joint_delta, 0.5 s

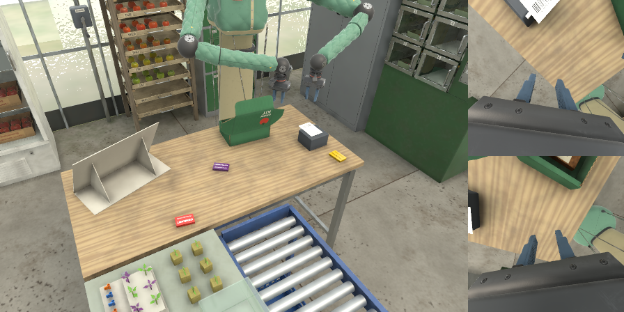R joints 70 18 -98 99 68 -80 123, 659 115 149, 0 0 -100, -63 -78 0, 37. L joints 66 58 -91 111 -113 67 -162, 693 298 162, 11 -9 -99, -61 -79 0, 40. Torso joints 901. Base. Camera 2317 -426 1135, -77 13 -63, 17 99 0

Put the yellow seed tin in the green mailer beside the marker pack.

R500500500501500500500500 L500500500500499500501500 B501540477
